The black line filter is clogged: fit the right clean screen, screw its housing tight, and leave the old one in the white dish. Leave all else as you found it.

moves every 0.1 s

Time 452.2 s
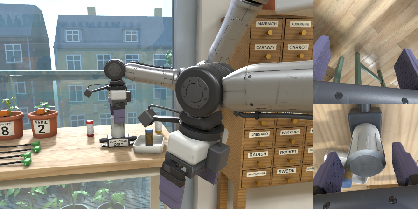C511 R461555477499600500469499595070e543518475 L510556349489598517569495572094e580498292

R498456501503496510500e507499510
R498460500505493516500e514503508
R496467500507491520500e519508496
R496474500508491522500e522512485
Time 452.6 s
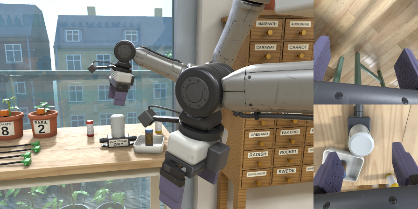C511 R460538477474596507461482590070e548519477 L510556349489598517569495572094e580498292

R496478500508492521500e523510488
R497484501507493517500e519505497
R498489502506495512500
R498494501503498507500
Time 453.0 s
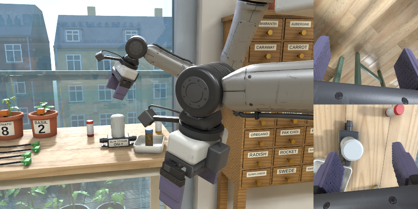C511 R459532478453587513459466585070e557522474 L510556349489598517569495572094e580498292

hold
hold
R500500500
hold
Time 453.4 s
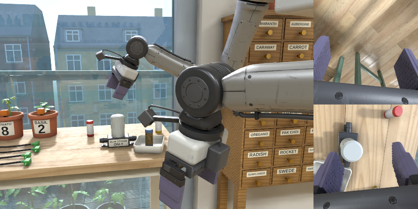C511 R459532477451586513460465584070e557522474 L510556349489598517569495572094e580498292

hold
hold
hold
hold
